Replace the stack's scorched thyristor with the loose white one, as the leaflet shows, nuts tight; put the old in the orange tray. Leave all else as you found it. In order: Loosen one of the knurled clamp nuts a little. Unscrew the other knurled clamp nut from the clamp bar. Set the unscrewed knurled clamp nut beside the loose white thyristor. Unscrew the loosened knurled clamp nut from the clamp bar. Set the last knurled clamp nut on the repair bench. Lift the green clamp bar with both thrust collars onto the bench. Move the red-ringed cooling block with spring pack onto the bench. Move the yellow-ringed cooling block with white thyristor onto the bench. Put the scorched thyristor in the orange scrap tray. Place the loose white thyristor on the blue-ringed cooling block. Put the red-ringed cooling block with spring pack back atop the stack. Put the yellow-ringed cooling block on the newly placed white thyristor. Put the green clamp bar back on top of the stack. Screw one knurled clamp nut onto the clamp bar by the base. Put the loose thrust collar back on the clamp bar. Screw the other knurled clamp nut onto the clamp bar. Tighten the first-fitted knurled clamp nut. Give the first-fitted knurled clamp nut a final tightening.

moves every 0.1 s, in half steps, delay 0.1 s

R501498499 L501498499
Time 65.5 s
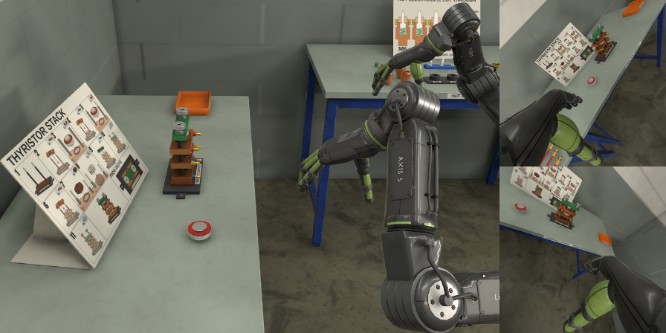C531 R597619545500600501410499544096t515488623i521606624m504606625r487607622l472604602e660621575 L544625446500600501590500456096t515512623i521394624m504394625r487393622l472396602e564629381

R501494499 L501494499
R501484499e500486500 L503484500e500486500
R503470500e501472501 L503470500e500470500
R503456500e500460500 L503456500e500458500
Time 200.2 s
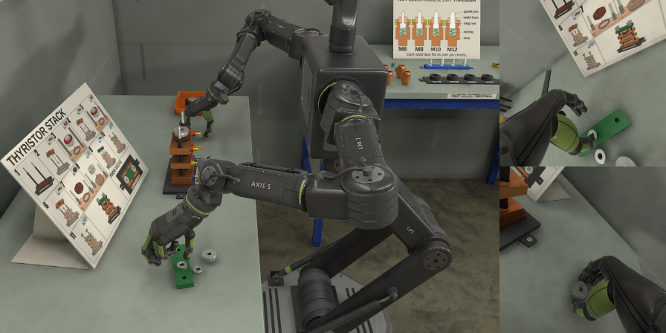C531 R463683613500600507400500497044t515518624i521576625m504577625r488578622l472580610e512612680 L459675454500600500598500521046t515484625i523423625m506423625r490460566l478461560e550614424

L500510500
hold
hold
hold
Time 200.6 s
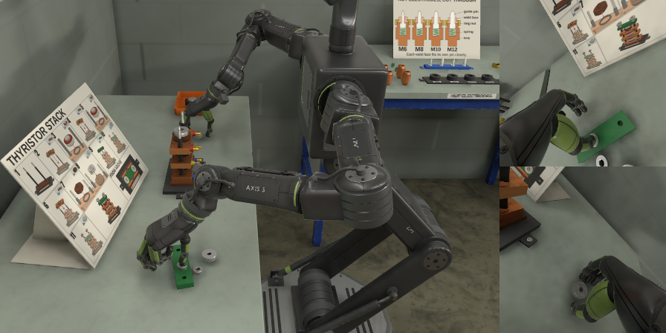C531 R463683613500600507400500497046t515516624i521577626m504578625r488578622l472580610e512612680 L459677454500600500598500521045t515483625i523423625m506423625r490460566l478461560e550614424

Rt500505501i500494500m500496501r500495500l500497500 L504502496
L504500490
Rt500505500i500494500m500495500r500495500l500497500 L506500486
Rt500506500i500494500m500494500r500494500l500497500 L505500485t498501500
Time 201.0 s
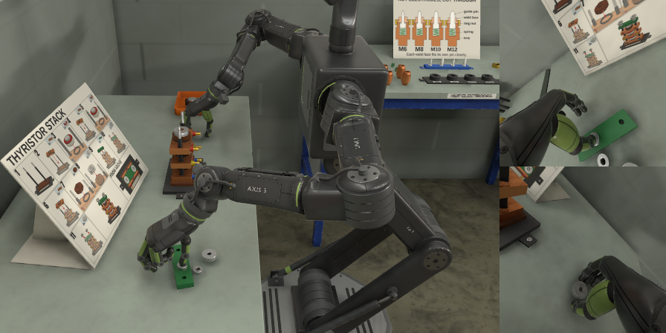C531 R463683613500600507400500497037t515521625i521571626m504574626r488573622l472577610e512612680 L459677452500600500598500521045t516483625i523423625m506423625r490460566l478461560e551614424

Rt500506500i500494500m500494500r500494500l500497500 L506500483
Ri500494500m500495500r500494500l500496500 L506500483
Rt500500499i500499500m500494500r500494500l500496500 L505500485
Ri500499499m500494500r500494500l500496500 L505500485t498500499
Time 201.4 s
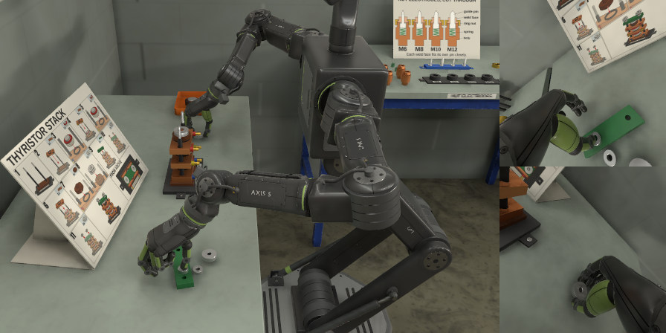C531 R463683613500600507400500497029t515523625i521568626m504567626r488566622l472573610e512612680 L460677449500600500598500521046t516484625i523423625m506423625r490460566l478461560e553614424

Rm500494500r500494500l500496500 L505500485
Rt500508499i500494499m500499499l500490500 L505500487
Rt501520496i500488498m500498498 L503500492
Rt502525494i500487497m500497498 L503496497
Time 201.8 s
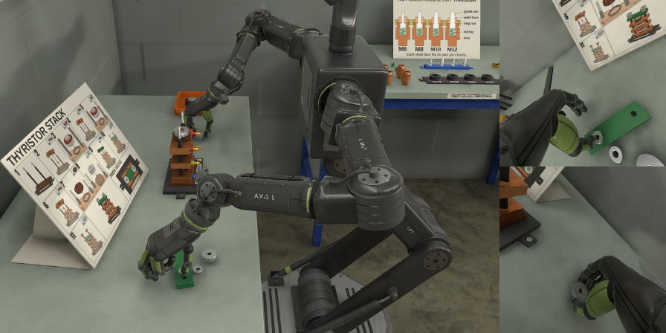C531 R463683613500600507400500497028t515523624i521567626m504564626r488560622l472565610e512612680 L461677446500600500598500521046t515484624i523423625m506423625r490460566l478461560e555615424

Rt502523494i499487496m500495498 L501482501t499500501
Ri499485496m501493498r500499500l501499500 L503466506499500501500t500500501
L522464520t501500501
R501496501 L542470535t501500500
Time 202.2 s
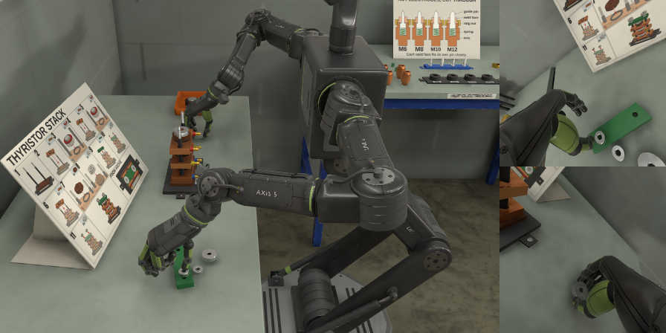C531 R463683613500600507400500497026t515525624i522567626m504565626r488560622l472561610e512612680 L462673447500600500598500521046t514484624i523423625m506423625r490460566l478461560e556615424

R501480501 L544478538
R501456501 L536486532
R500426500 L521492519
R501402499t503523493i498484495m500493497 L510496507
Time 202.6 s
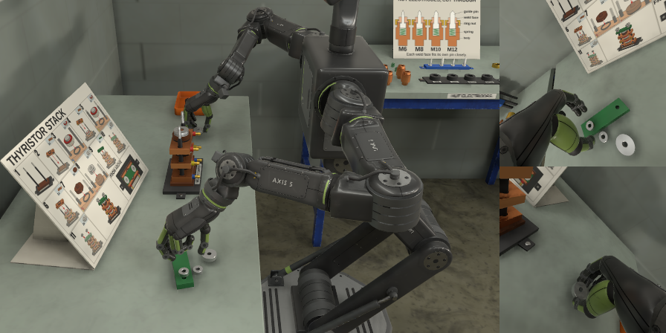C531 R463674613500600507400500497026t515525625i522567626m504565626r488559622l473561610e514608681 L470669454499600499598501522046t515484624i523423625m506423625r490460566l478461560e563616424

R501392499t504526491i498483494m500492496
R501390499t504529490i498481493m500491496e513454502
R500388500t503530489i499480493e511450497 Le497508503
R500390500
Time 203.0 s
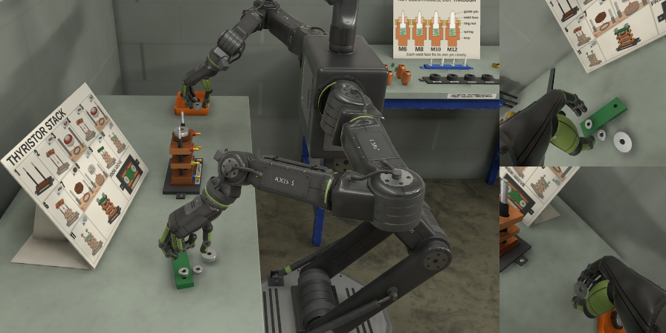C531 R463654613499600507400500497025t516526624i521567626m504565625r488559622l473561610e517602682 L471669454500600500598500521046t515484624i523423625m506423625r490460566l478461560e563615424

R501394501499498499500
R500402506499492499500
R494436514500480500500
R490470521500470500500
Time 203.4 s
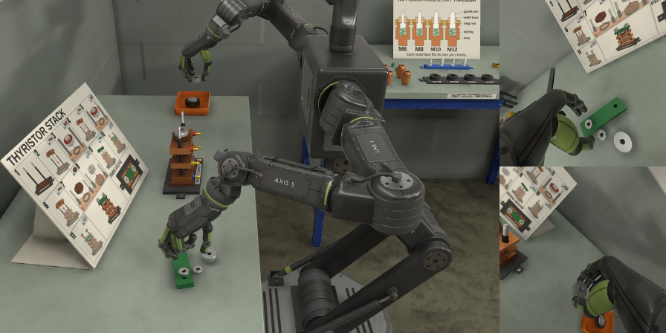C531 R462632614499600507401500490025t516526624i521567626m503565625r488559622l473561610e520594682 L471669454500600500598500521046t515484624i523423625m506423625r490460566l478461560e563617424

R491490525499464501500
R491498525499464501500
R491500525500464500500
R490500524500464500500
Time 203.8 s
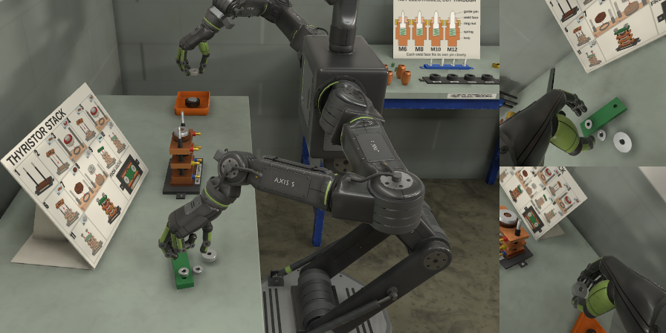C531 R460631618498600506405500467025t516526624i521567626m503565625r488559622l473561610e526598685 L470669454500600500598500521046t515484624i523423625m506423625r490460566l478461560e563617424

R490498524499464501500
R491498522499466501500t501529490
R493498518501472501500
R495498513501480501500
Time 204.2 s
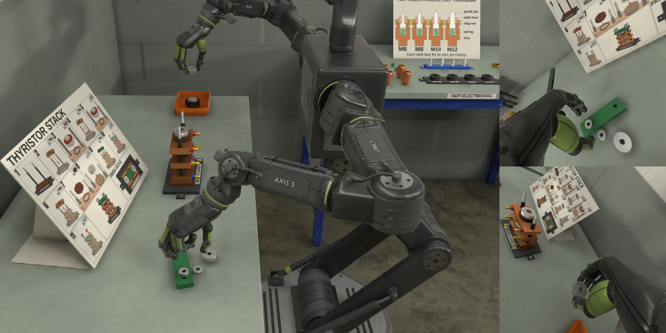C531 R458631623496600506418500443025t515526624i521567626m503565625r488559622l473561610e530602688 L471669454500600500598500521046t515484624i523423625m506423625r490460566l478461560e563617424

R498498507
hold
R500498500
hold
L497500500
L483506500
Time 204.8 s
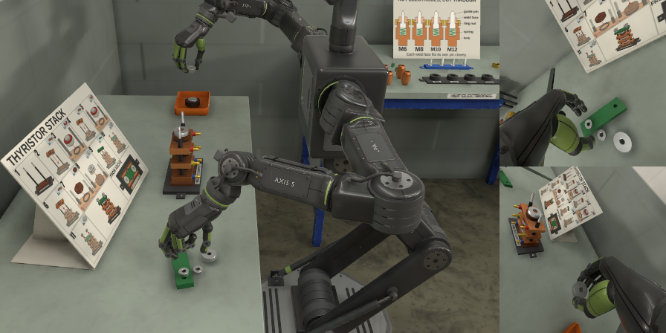C531 R457631624495600506420500439025t515526624i521567626m503565625r488559622l473561610e530603688 L470669454500600500598500521046t515484624i523423625m506423625r490460566l478461560e563617424

L467516501
L453526500
L448532500
L465532501
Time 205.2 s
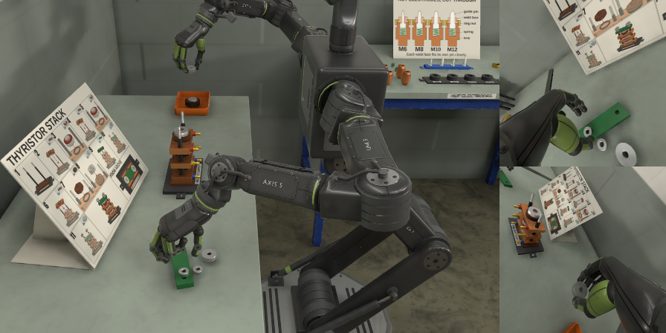C531 R457631624495600506420500439025t515526624i521567626m503565625r488559622l473561610e530603688 L463673454500600500598500521046t515484624i523423625m506423625r490460566l478461560e552614424

L487528501500500500500
L502516496
L504504493
L503498492
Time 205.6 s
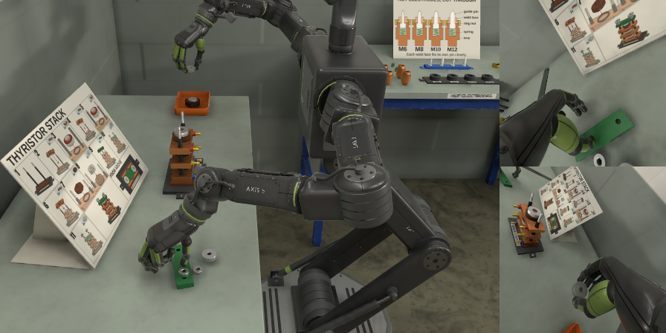C531 R457631624495600506420500439025t515526624i521567626m503565625r488559622l473561610e530603688 L459679454500600500598500521046t515484624i523423625m506423625r490460566l478461560e550614424

L503498492
L503498492
L503498492
L502498493
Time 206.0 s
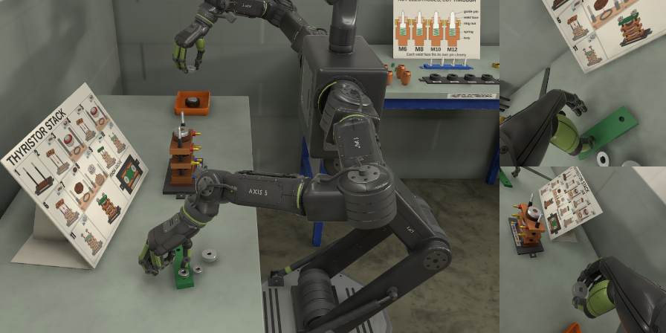C531 R457631624495600506420500439025t515526624i521567626m503565625r488559622l473561610e530603688 L460679452500600500598500521046t515484624i523423625m506423625r490460566l478461560e551614424

L502498493
hold
L501496499
Rt503528490i499479493m501491497 L501486504
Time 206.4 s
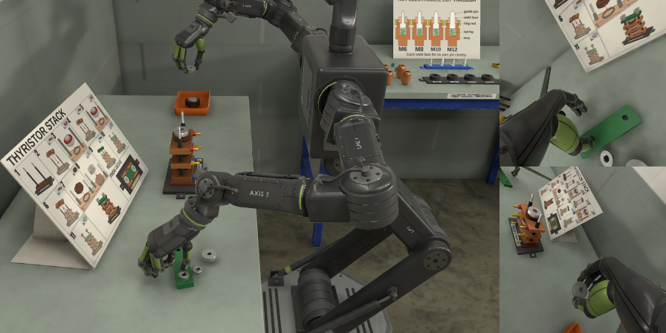C531 R457631624495600506420500439025t515526624i521567626m503565625r488559622l473561610e530603688 L460679451500600500598500521046t515484624i523423625m506423625r490460566l478461560e552614424

L504472510
L524464513
L545462512
L549468511
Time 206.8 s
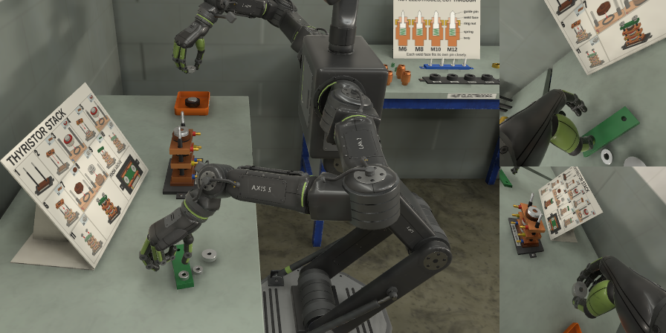C531 R457631624495600506420500439025t515526624i522567626m504565625r488559622l473561610e530603688 L463673452500600500598500521046t515484624i523423625m506423625r490460566l478461560e557615424

L542478509
L525488506
hold
hold
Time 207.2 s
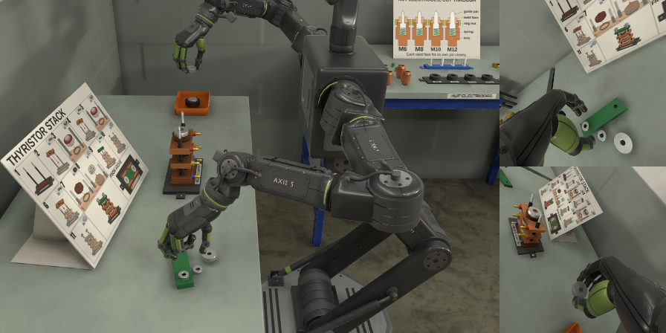C531 R458631624495600506420500439025t515526624i522567626m504565625r488559622l473561610e530603688 L470669454500600500598500521046t515484624i523423625m506423625r490460566l478461560e563616424

hold
hold
hold
Rt504528490i498478492 L490508510
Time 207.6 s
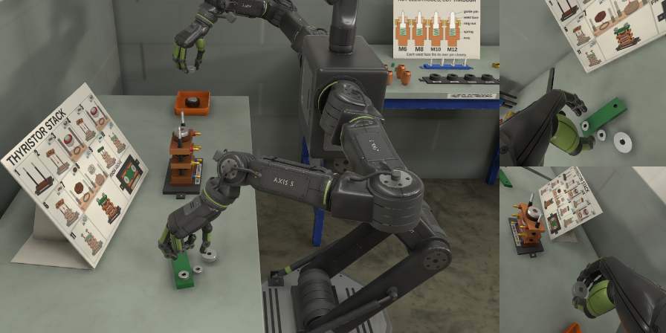C531 R457631624495600506420500439025t515526624i522567626m504565625r488559622l473561610e530603688 L470669454500600500598500521046t515484624i523423625m506423625r490460566l478461560e563616424

L480520519
L475540526
L478552524
L487550515
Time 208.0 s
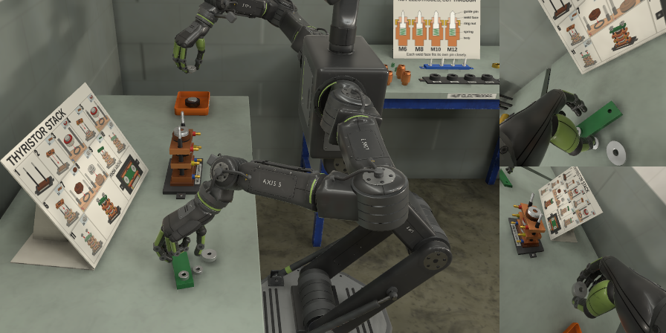C531 R457631624495600506420500439025t516526624i522567626m504565625r488559622l473561610e530603688 L466677459501600500598499521046t515484624i523423625m506423625r490460566l478461560e554614424

L496536504
L501518499
L503504500
hold
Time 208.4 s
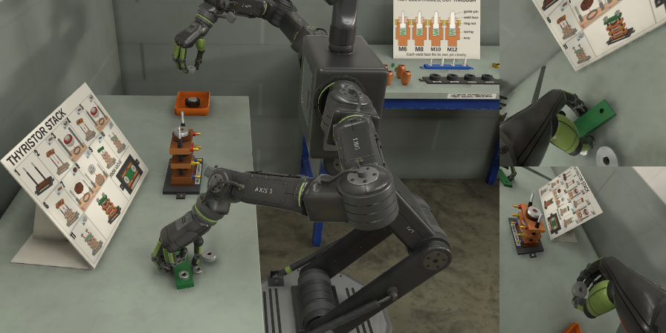C531 R457631624495600506420500439025t516526624i522567626m504565625r488559622l473561610e530603688 L465682459500600500598500521046t515484624i523423625m506423625r490460566l478461560e552614424

L501498501
Lt500495500i500505500m500505500
hold
L501496499t500495500i500505500m500505500
Lt500496500i500505500m500505500
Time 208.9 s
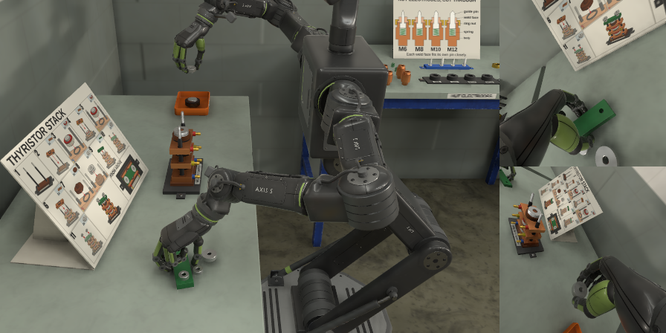C531 R457631624495600506420500439025t516526624i522567626m504565625r488559622l473561610e530603688 L465682459500600500598500521038t515480624i523427625m506427625r490460566l478461560e552614424

L500498500t500496500i500505500m500505500
Lt500496500i500501500m499500500
L503500500t501493499i500504499m500503499r500500499
Lt502476493i499512497m500511496r500500497l501500498
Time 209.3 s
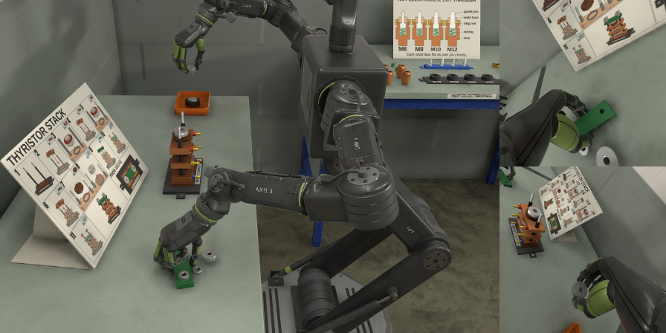C531 R457631624495600506420500439025t516526624i522567626m504565625r488559622l473561610e530603688 L465682459500600500598500521034t515478625i524429626m506429625r490460566l478461560e552614424

Lt504463485i498520493m500519492
Lt505460482i497523492m499521491r500500497l501500497
Lt504460482i497524492m499522491r500500497
Lr500500497l501500497
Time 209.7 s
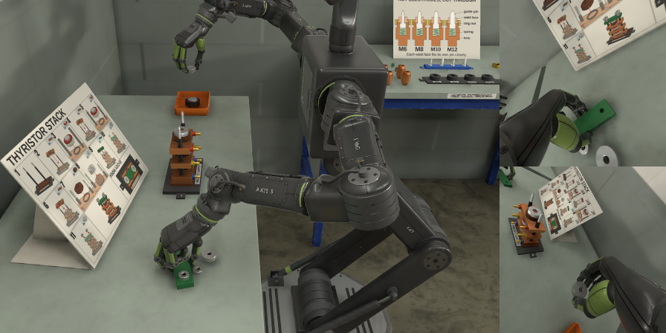C531 R457631624495600506420500439025t516526624i522567626m504565625r488559622l473561610e530603688 L465682459500600500598500521030t515475624i524430625m507431625r490460563l479461558e552615424

Lr500500497
Lr500500497l500500498
Lr500499497l500500498
hold
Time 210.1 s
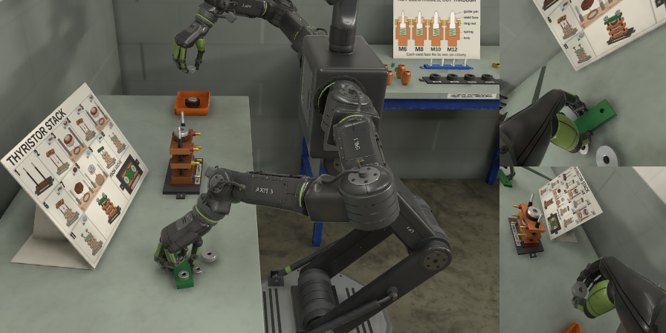C531 R457631624495600506420500439025t516526624i522567626m504565625r488559622l473561610e530603688 L465682459500600500598500522029t515475624i524430625m508431625r490460559l479460554e552615424

L501496501r500499498l500499498
L501476501
L499452501
L497418503t506459482i497522493r499499499l500499499
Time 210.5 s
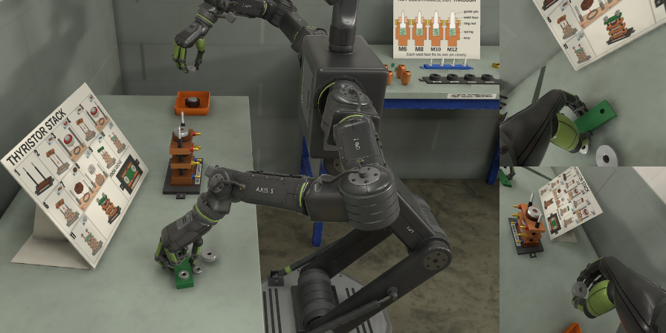C531 R457631624495600506420500439025t516526624i522567626m504565625r488559622l473561610e530603688 L465680459500600500598500521029t514475624i525431625m508431625r490459557l479460552e553614424

Rt505528490i497477491 L500392508
L498380518
L497384528500502500500r500498499
Rt501529490i500478492m501493498 L493392542500504500500
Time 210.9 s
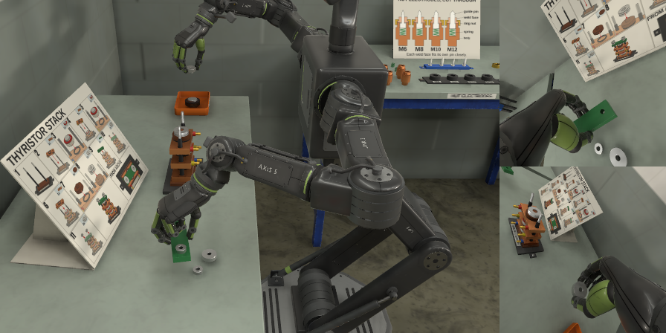C531 R457631624495600506420500439025t519526625i519567626m504564625r488559622l473561610e530603688 L465659461500600500598500521029t515475624i525431625m508431625r490458556l478459552e552613424

L492398558500504500500e448464506
Rt498529490m501494498 L490410573500504500500e433454511
L487422585499506501500e426444518
L487440596500508500500e422442525
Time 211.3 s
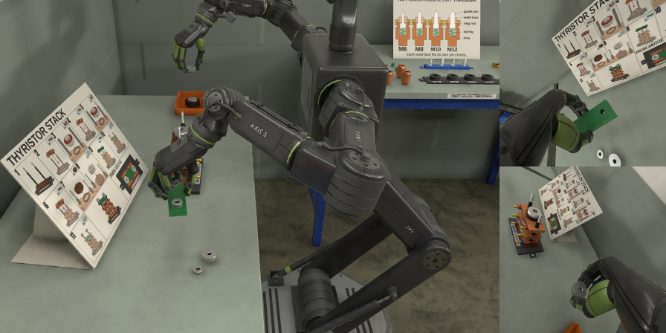C531 R457631624496600506420500439025t518526625i520567626m504564626r488559622l473561610e531603688 L463639474500600500598500518029t515475624i525431625m508431625r490457556l478459551e539604426

L485452603500508500500
L485468609500506500500
L483480610500506500500t507459481
Rt499529490 L485488611500508500500e414452560
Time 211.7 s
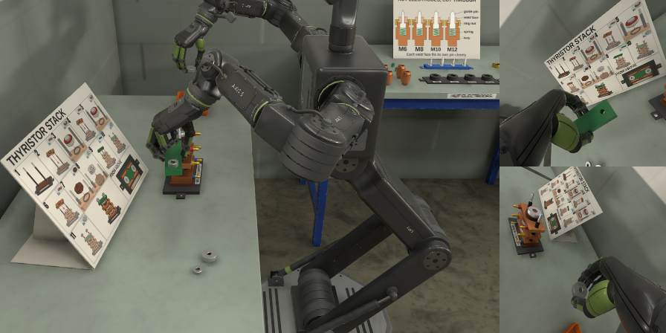C531 R457631624495600506420500439025t517526625i520567626m504564626r488559622l473561610e530603688 L459631497500600500599500513029t515475624i525431625m508431625r490457556l478459551e520592435

L485492611500508500500e419452569
L485492611501508501500e423460576
L485494611501508501500e427468580
L485494611501508501500e432472588
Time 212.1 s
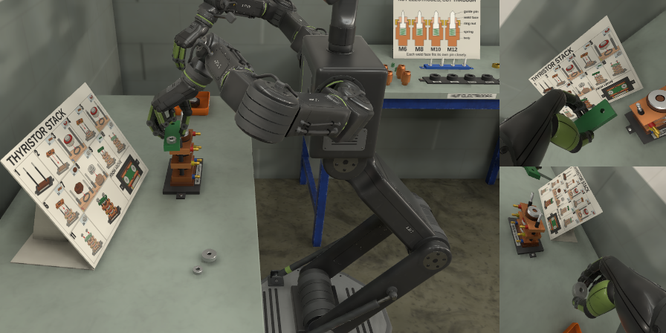C531 R457631624495600506420500439025t514526624i520567626m504565626r488559622l473561610e531603688 L456630521500600500600500507029t516475624i525431625m508431625r490457556l478459551e503583452

L485494609500508500500e437476591
L486496607500508500500e444482592
L486498602501508501500e454488591
R503498497500498500500 L491508575e467498567
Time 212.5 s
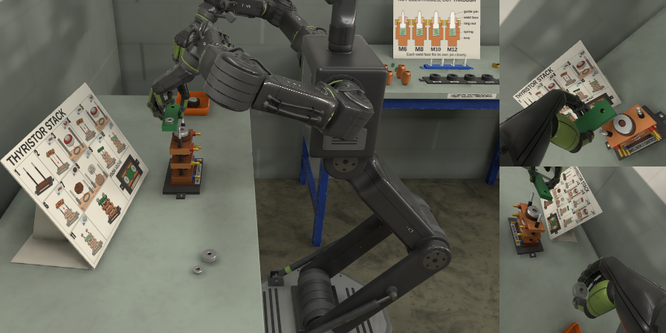C531 R457631624495600506420500439025t514526624i520567626m504565626r488559622l473561610e531603688 L452631545501600500600499501029t516475624i525431625m508431625r490457556l478459551e491579472

R503496497 L496518542501504501500e479506539
L500514514
Rt504528490m501491496
hold
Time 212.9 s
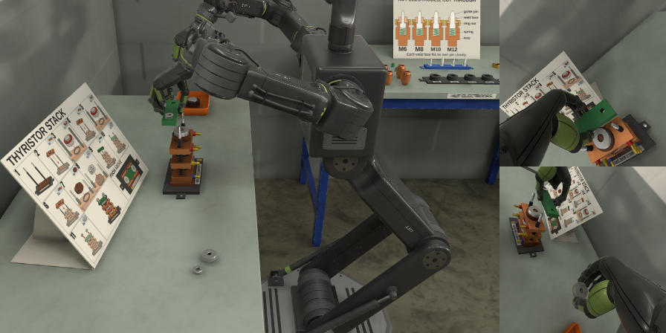C531 R457631624496600505421500439025t514526624i520567626m504565626r488559622l473561610e530603688 L451634554500600500600500499029t516475624i525431625m508431625r490457556l478459551e489580477

hold
hold
hold
hold
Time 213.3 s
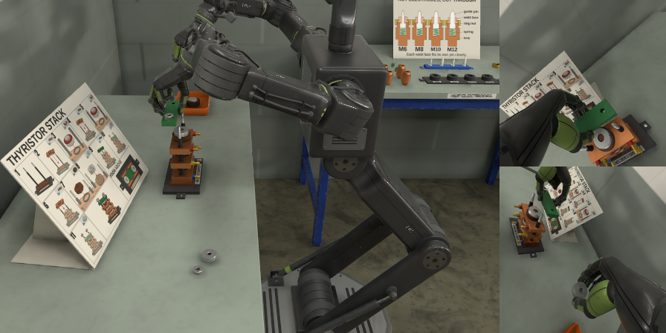C531 R457631624495600505421500439025t515525625i520567626m504565625r488559622l473561610e531603688 L451634554500600500600500498029t516475624i525431625m508431625r490457556l478459551e489580476

L503494494
hold
hold
hold
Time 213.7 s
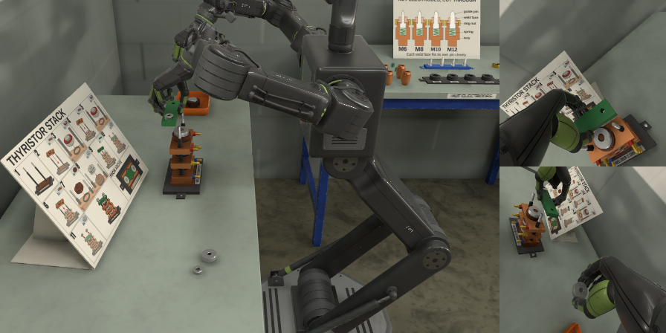C531 R457631624496600505421500439025t515525625i520567626m504565625r488559622l473561610e531603688 L451634553500600500600500498029t516475624i525431625m508431625r490457556l478459551e489580476

L516496499497498500500
L528496501496498498500
L531500501
L525504501499498499500
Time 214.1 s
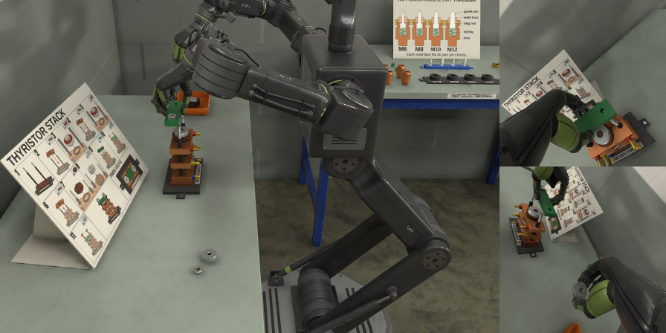C531 R457631624496600505421500439025t515525625i520567626m504565625r488559622l473561610e531603688 L455634554501600498600499499029t516475624i525431625m508431625r490457556l478459551e489579477

L514506497499498499500
L507506499
L503506497
L501506499
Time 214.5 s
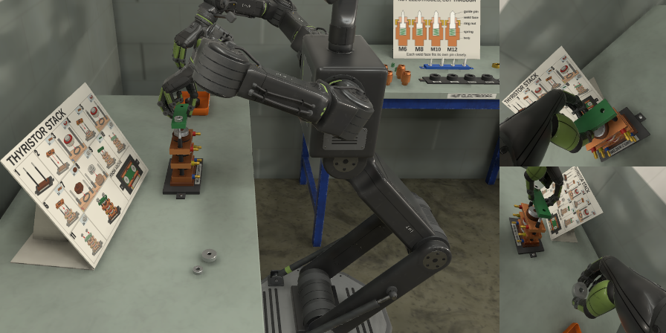C531 R457631624496600505421500439025t515525625i520567626m504565625r488559622l473561610e531603688 L457637554502600498600498500029t517475624i525431625m508431625r490457556l478459551e488580478

Rt502529490m501493497 L501502499
hold
hold
L503502497
